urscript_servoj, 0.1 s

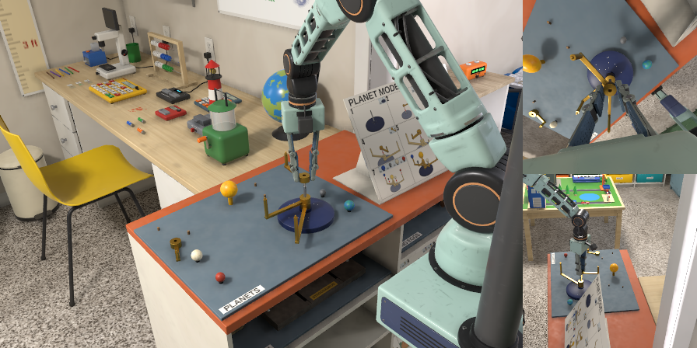R joints -14 33 -26 101 18 51 12, 523 -53 144, 0 1 -100, -55 -84 -1, 27. Torso joints 320. Camera -286 645 747, 71 -50 -49, -60 -79 -7
servoj([-0.2366, 0.5707, -0.4574, 1.7593, 0.3221, 0.8894, 0.2139])
rq_move(205)
set_torso([0.320])

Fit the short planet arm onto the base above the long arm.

servoj([-0.2304, 0.5889, -0.4486, 1.7679, 0.3313, 0.8636, 0.2074])
rq_move(226)
